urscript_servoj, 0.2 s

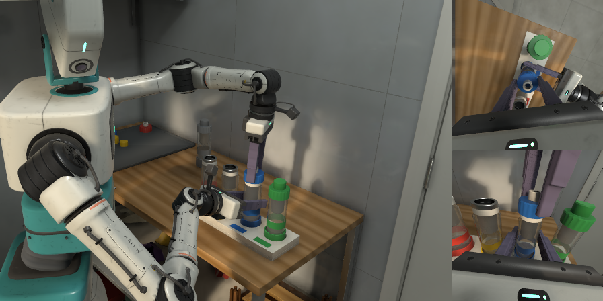R joints 40 26 -73 115 -13 -54 -118, 523 57 947, 81 50 -30, 52 -85 1, 51. L joints 98 12 -87 70 -83 100 28, 514 52 1034, -5 3 -100, -51 -86 0, 56. Torso joints 381. Camera 187 -981 1547, 21 90 -38, 98 -22 4
servoj([0.6912, 0.4523, -1.2731, 2.0084, -0.2338, -0.9365, -2.0513]) # right
rq_move(153) # right
servoj([1.7153, 0.2138, -1.5115, 1.2218, -1.4413, 1.7523, 0.4845]) # left
rq_move(144) # left
set_torso([0.381])

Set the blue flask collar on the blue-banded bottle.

servoj([0.6915, 0.4524, -1.2731, 2.0076, -0.2325, -0.9365, -2.0517]) # right
rq_move(178) # right
servoj([1.7128, 0.2159, -1.5105, 1.2318, -1.4471, 1.7536, 0.3956]) # left
rq_move(168) # left
